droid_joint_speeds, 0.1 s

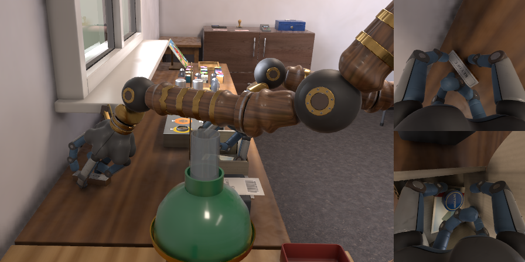R joints 40 -8 -59 106 3 -68 44, 602 26 49, 48 32 -82, 81 -53 27, 83, tips 0 -52 179, 47 0 179, 1 51 186, 26 0 113. L joints 10 29 -29 62 4 -57 109, 883 172 19, 53 1 -85, 1 -100 0, 52, tips 0 42 179, 47 0 179, 0 -30 179, 26 0 113. Torso joints 450. Base. Camera 367 916 494, 27 -89 -37, -95 -30 2

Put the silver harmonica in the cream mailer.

[0.00, 0.00, 0.00, 0.00, 0.00, 0.00, 0.00, 0.54, 0.000, 0.000, 0.000, 0.000, 0.000, 0.000, 0.000, 0.000, 0.000, 0.000, 0.000, 0.000, 0.00, 0.00, 0.00, 0.00, 0.00, 0.00, 0.00, 0.82, 0.000, -0.016, 0.016, 0.000, 0.000, 0.000, 0.000, 0.000, 0.000, 0.000, 0.000, 0.000, 0.000, 0.000, 0.000, 0.00]
